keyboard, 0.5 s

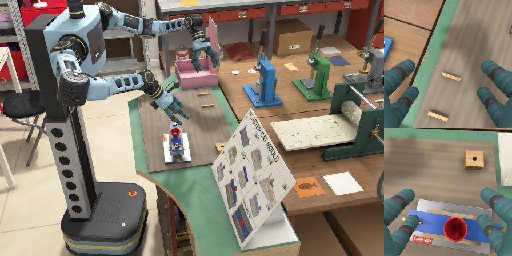R -70 876 1383, 60 79 15, 25 0 -97, 74, tips 18 -45 131, 19 45 131, -19 44 131, -19 -45 132. L 53 834 1729, 28 82 -50, -87 0 -49, 75, tips 19 46 131, 19 -45 131, -19 -45 131, -19 45 131. Base. Camera 1903, -1 57 82, 100 2 0

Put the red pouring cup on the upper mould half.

R> d23 r66 w38 k1 q12 j2
